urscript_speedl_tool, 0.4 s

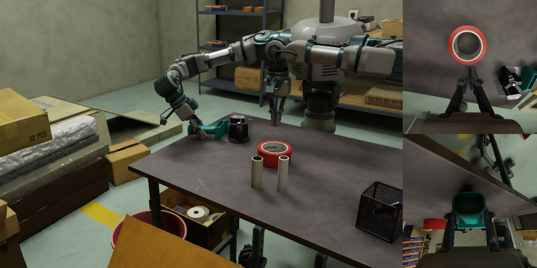R -7 494 1164, 57 82 -2, 5 -1 100, 36. L 219 392 1001, 2 100 -1, -90 2 44, 0. Base. Camera 1273, -1 39 92, 100 3 0

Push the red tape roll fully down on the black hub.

speedl(in_tool([0.000, 0.000, 0.000, 0.00, 0.00, 0.00]), a=5) # right
rq_move(184) # right
speedl(in_tool([0.055, -0.081, 0.055, -0.03, -0.01, 0.00]), a=5) # left
rq_move(133) # left
set_base([0.000, 0.000, 0.000])
